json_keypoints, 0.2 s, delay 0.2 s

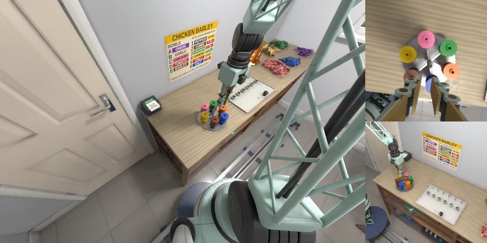R 546 -64 213, 0 0 -100, 57 -82 0, 22. Base. Camera 53 205 736, 58 -4 -81, -7 -100 0
{"arm": {"points": [546.0, -64.9, 332.8, 534.5, -47.1, 212.8, 558.3, -81.7, 212.8]}, "base": [0.0, 0.0, 0.000]}

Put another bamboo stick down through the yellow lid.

{"arm": {"points": [630.4, -117.4, 339.2, 618.6, -100.1, 219.2, 642.4, -134.7, 219.3]}, "base": [-0.1, 0.0, 0.000]}
